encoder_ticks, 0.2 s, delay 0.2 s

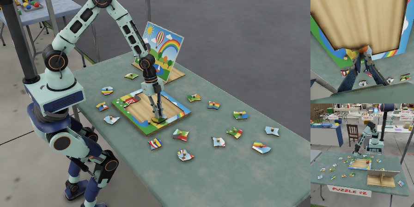R joints 12 43 -29 115 20 17 38, 386 -333 55, 1 -27 -96, 100 1 1, 12. Torso joints 329. Base. Camera -321 -1324 1019, 46 66 -59, 81 -59 -3
2188,2534,1723,3359,2273,2247,2485,12,329,0,0,2048

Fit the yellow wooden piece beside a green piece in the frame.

2197,2545,1732,3356,2277,2236,2482,0,329,0,0,2048
